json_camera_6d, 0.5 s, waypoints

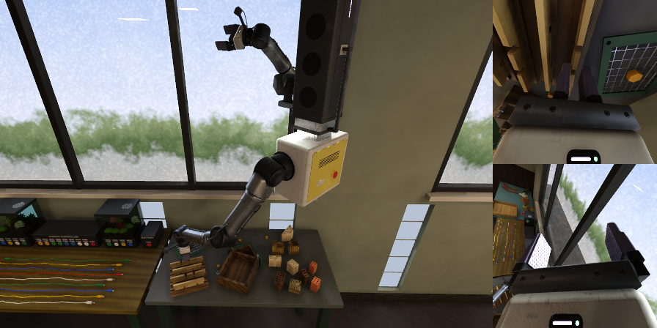R -101 -551 1063, -92 -15 35, 30 -86 41, 94. L -348 535 1410, 0 89 45, -29 -43 86, 18. Base. Camera 1189, 0 -90 -44
{"right": {"position": [-0.101, -0.551, 1.063], "rotation": [-0.238, -0.479, -0.845, 0.296, -0.864, 0.407], "gripper": 0.094}, "left": {"position": [-0.348, 0.535, 1.410], "rotation": [-0.956, 0.133, -0.260, -0.292, -0.427, 0.856], "gripper": 0.018}, "base": [0.000, 0.000, 0.000]}

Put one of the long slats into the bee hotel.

{"right": {"position": [-0.101, -0.551, 1.063], "rotation": [-0.238, -0.479, -0.845, 0.296, -0.864, 0.407], "gripper": 0.094}, "left": {"position": [-0.348, 0.563, 1.424], "rotation": [-0.957, 0.130, -0.259, -0.290, -0.427, 0.856], "gripper": 0.018}, "base": [0.000, 0.000, 0.000]}
